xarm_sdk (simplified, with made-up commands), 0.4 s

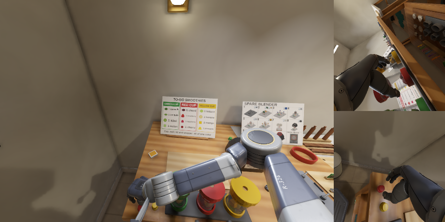R 319 139 66, 0 0 -100, 42 91 0, 33, tips 15 23 124, 24 71 125, 6 71 125, -10 41 66, -22 39 60. L 273 -140 67, 98 1 -18, -1 100 0, 90, tips 15 6 124, 21 -100 126, 4 -100 125, -12 -100 122, -28 -99 105. Base. Camera 122 9 616, 86 8 -50, 9 -100 0
right.set_servo_cartesian([318.5, 139.4, 65.9, -179.9, -0.2, 155.0])
right.set_gripper_position(296)
right.move_thumb(15.0, 22.7, 124.4)
right.move_index(23.7, 70.9, 125.2)
right.move_middle(6.5, 71.4, 125.2)
right.move_ring(-9.7, 40.5, 66.3)
right.move_little(-21.5, 39.0, 59.8)
left.set_servo_cartesian([272.7, -140.0, 66.7, 179.5, 79.8, -179.9])
left.set_gripper_position(799)
left.move_thumb(15.0, 5.7, 124.2)
left.move_index(21.3, -99.6, 125.7)
left.move_middle(4.2, -99.5, 125.3)
left.move_ring(-12.3, -99.8, 121.7)
left.move_little(-27.5, -98.5, 105.4)
base.move(0.0, 0.0, 0.0)

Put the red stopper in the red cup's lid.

right.set_servo_cartesian([317.6, 139.1, 39.7, -179.9, -0.2, 155.0])
right.set_gripper_position(303)
right.move_thumb(14.9, 22.4, 124.3)
right.move_index(23.9, 71.3, 125.8)
right.move_middle(6.5, 71.5, 125.2)
right.move_ring(-10.6, 40.5, 66.2)
right.move_little(-21.4, 39.0, 59.9)
left.set_servo_cartesian([272.8, -140.1, 66.6, 179.1, 79.8, -180.3])
left.set_gripper_position(800)
left.move_thumb(15.0, 5.6, 124.2)
left.move_index(21.4, -99.6, 125.7)
left.move_middle(4.2, -99.8, 125.3)
left.move_ring(-12.4, -99.7, 121.7)
left.move_little(-27.8, -99.6, 105.2)
